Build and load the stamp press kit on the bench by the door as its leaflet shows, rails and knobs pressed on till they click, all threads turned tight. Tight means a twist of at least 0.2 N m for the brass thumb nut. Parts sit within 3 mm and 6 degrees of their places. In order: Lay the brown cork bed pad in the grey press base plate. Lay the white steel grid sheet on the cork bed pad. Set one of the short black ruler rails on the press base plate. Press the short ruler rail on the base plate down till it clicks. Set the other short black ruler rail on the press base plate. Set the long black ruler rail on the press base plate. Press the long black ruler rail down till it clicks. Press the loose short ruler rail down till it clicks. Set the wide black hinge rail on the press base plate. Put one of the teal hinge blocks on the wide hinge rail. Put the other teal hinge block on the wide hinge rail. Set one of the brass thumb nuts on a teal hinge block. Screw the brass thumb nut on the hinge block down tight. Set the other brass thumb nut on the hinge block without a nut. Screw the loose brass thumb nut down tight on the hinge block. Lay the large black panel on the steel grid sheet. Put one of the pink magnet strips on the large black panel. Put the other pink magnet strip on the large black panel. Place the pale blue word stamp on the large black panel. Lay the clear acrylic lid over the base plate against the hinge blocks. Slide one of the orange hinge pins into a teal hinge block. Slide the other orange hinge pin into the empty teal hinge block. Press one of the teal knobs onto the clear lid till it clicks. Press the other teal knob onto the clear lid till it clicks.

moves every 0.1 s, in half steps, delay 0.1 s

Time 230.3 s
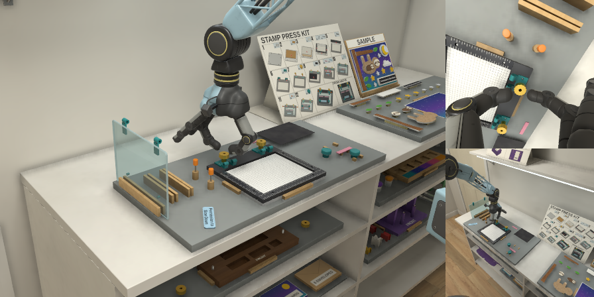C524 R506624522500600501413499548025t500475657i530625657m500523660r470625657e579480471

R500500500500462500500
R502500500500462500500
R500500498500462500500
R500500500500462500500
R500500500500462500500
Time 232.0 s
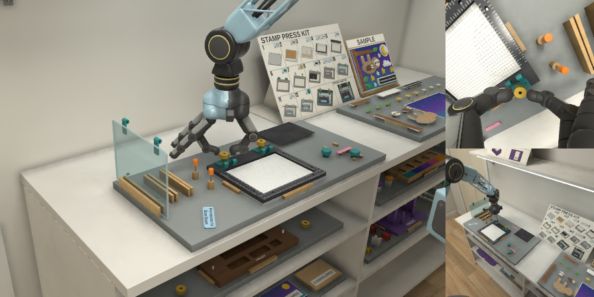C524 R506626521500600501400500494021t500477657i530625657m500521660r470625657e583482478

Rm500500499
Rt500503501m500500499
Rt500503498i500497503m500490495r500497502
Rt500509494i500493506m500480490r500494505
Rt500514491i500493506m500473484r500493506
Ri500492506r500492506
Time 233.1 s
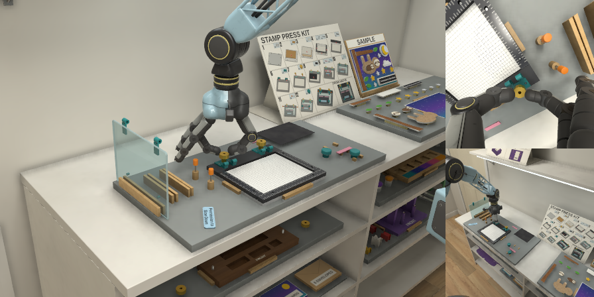C524 R506626521500600501400500494017t500479658i530611668m500519660r470611668e583482478

R502500500500502500500i500492505r500492505
R502500500500516500500i500492504r500492505
R502500500500530500500
R502500500500540500500
R502500502500540500500i500496502r500499500
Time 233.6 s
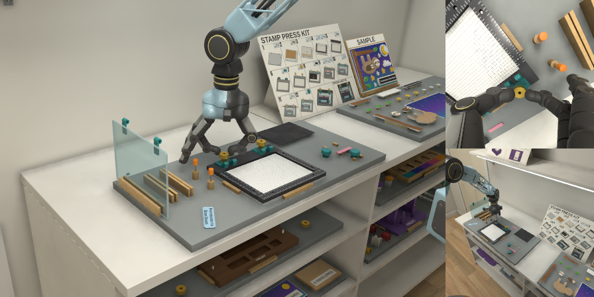C524 R506626521500600501400500503017t500479658i530599675m500519660r470599675e582482477

R502500502500532500500
R502500504500524500500
R502500502500518500500r500498500
R502500502500516500500
R502500502500514500500r500497501
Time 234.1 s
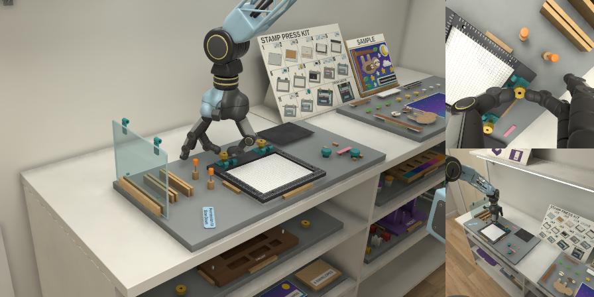C524 R505626521500600500404500528015t500480658i530595676m500518660r470597675e580482474

R504500501500516500500
R504500501500524500500
R504500501500536500500
R504500501500542500500
R504500501500542500500
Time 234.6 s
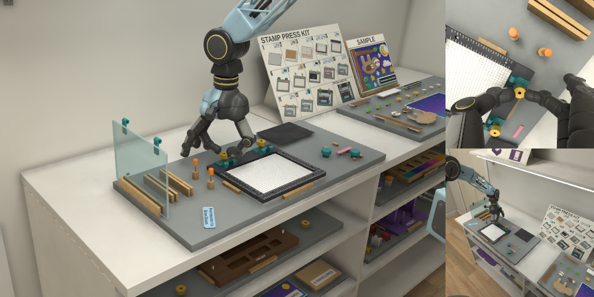C524 R505626521500600500410500544015t500480658i530595676m500518660r470594676e579482473

R504500501500534500500
R502500500500492500500
hold
hold
hold
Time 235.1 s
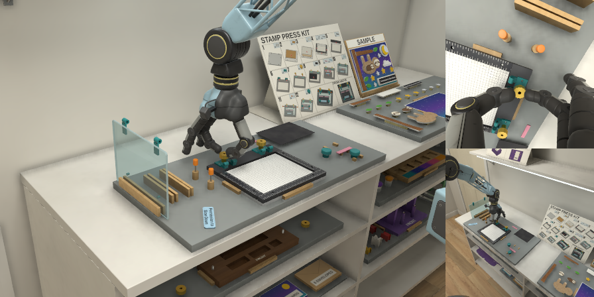C524 R505626521500600500415500553015t500480658i530595676m500518660r470594676e578481472

hold
R502500500500506500500
R502500500500510500500
R502500500500508500500
R502500500500504500500
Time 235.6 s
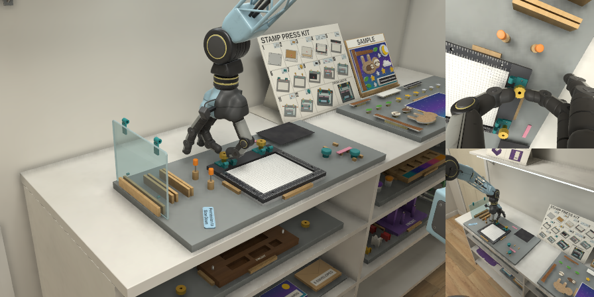C524 R505626521500600500417500556015t500480658i530595676m500518660r470594676e578481471

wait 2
Rt500508495m500486493
Rt500499500m500499500
Rm500501500
hold
Rt500498500m500502500
Rt500498500
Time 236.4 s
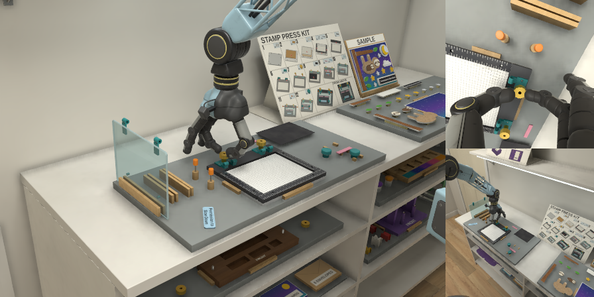C524 R505626521500600500418500558017t500479658i530595676m500519661r470594676e578481471

Rt500495500i500504498m500504500r500504498
Ri500515492r500515492
Rt500497500i500522487r500517491
Ri500522486r500516490
R500496500i500514490r500515490
R500490500i500509492r500513490
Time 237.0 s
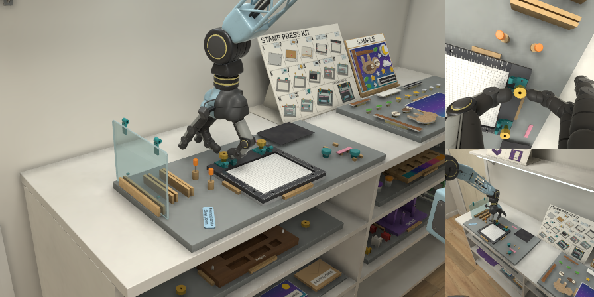C524 R505626521500600500418500558025t500475658i530615665m500523661r470610668e578481471

R500486500500498500500i500505495r500510492
R500484500
R500488502500498500500i500503498r500503497
R500492502
hold
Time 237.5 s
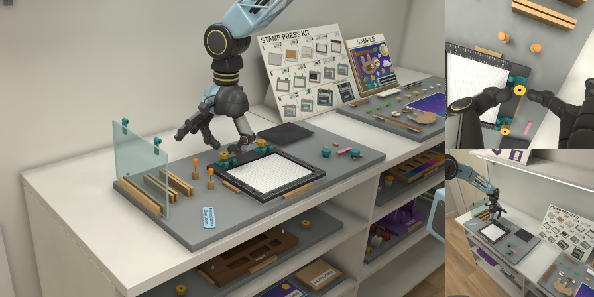C524 R505623521500600500418499557025t500474658i530624657m500523661r470624658e579480470

hold
hold
R502492502t500497500m500503499
R507486505t500493500m500507499
R516478518500502500500t500490501m500510500
R526478533500504500500t500488504m500511504
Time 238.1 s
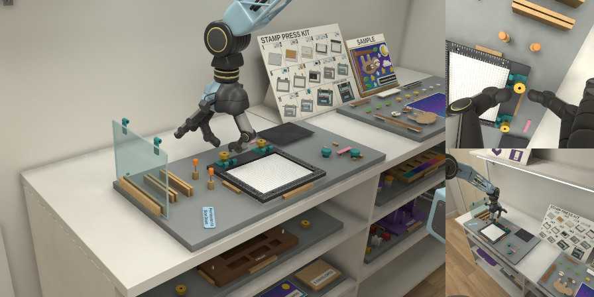C524 R506621522500600500418499557030t500472658i530625657m500526660r470624657e579479470

R539482553500506500500t500488509m500512509
R551488566500508500500t500489512m500512513
R560494577500510500500t500488515m500510514
R563498579500510500500t500488511m500511510
R563500581500510500500t500488506m500510505
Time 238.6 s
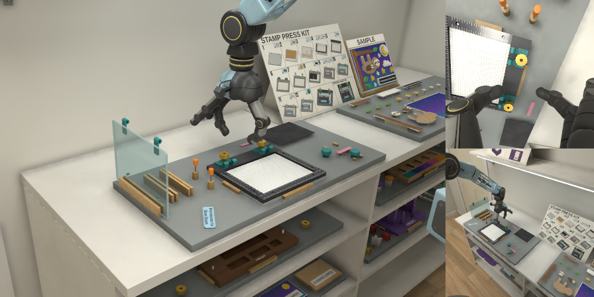C524 R516618535500600501421499561065t500456670i530625657m500544673r470624657e586478475

R563500583500510500500
R565500582500510500500
R565500582500510500500m500502500
R563500583500508500500
R563498583500510500500
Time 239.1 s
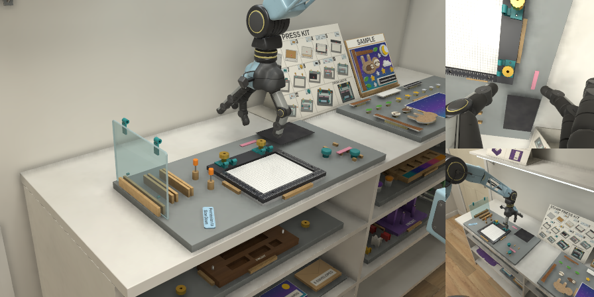C524 R532618555500600500426500568087t500443676i530625657m500554678r470624657e593480485

R563502581500510500500
R560506577502510500500
R551514566502508500500
R539520551500506500500
R526528533
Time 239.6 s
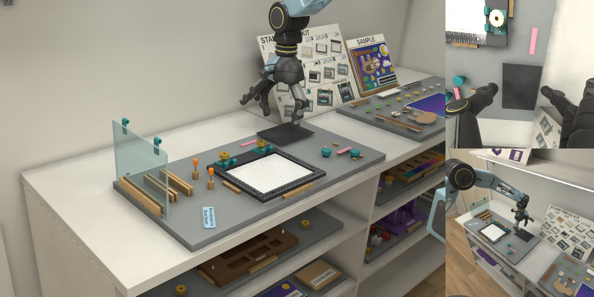C524 R547619575500600500432500573087t500444676i530625657m500554678r470624657e600485495

R515530520
R507524507
R502514502
R500506500
hold
